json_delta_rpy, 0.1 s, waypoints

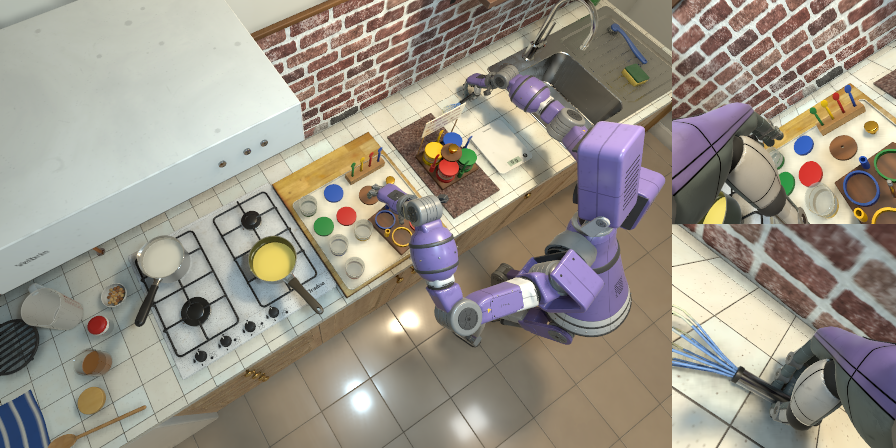R 700 -433 12, 0 1 -100, 98 -19 0, 10, tips 15 32 124, 25 56 125, 7 59 125, -10 40 62. L 540 340 304, 7 -1 -100, -98 17 -7, 96, tips 15 12 123, 21 -106 124, 4 -106 125, -13 -107 122. Base. Camera 292 843 1411, 27 -29 -92, -73 -69 1

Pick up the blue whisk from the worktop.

{"right": {"position": {"x": 0.0, "y": 0.0, "z": 7.5}, "grip": 0.00, "thumb": {"thumb_x": 3.8, "thumb_y": 23.6, "thumb_z": -8.5}, "index": {"index_x": -3.1, "index_y": -11.7, "index_z": -4.8}, "middle": {"middle_x": -1.1, "middle_y": -9.9, "middle_z": -4.7}, "ring": {"ring_x": 0.0, "ring_y": 1.0, "ring_z": -4.4}}, "left": {"position": {"x": 0.7, "y": -0.4, "z": 0.4}, "rotation": {"roll": -0.2, "pitch": 0.0, "yaw": 0.4}}, "base": {"forward": 0.4, "left": 0.7, "turn_left": 0.0}}
